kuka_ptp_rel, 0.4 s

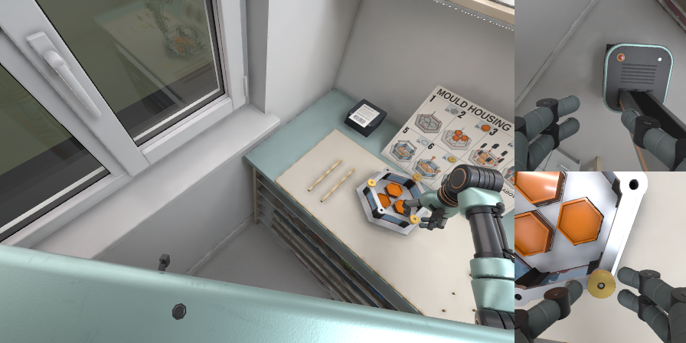R joints 8 30 82 30 -92 110, 456 -433 107, 0 0 -100, -40 -92 0, 32, tips 0 -25 146, 12 24 147, -12 24 146. L joints -55 1 136 1 -81 91, 131 240 107, 0 0 -100, 0 -100 0, 38, tips 0 28 146, 12 -27 147, -12 -27 147. Torso joints 930. Base. Camera 119 9 826, 51 8 -86, 15 -99 0

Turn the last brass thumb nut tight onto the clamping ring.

R: PTP_REL {A1 -0.33, A2 0.29, A3 0.23, A4 0.62, A5 0.21, A6 -47.08}
R: GRIP(33.0)
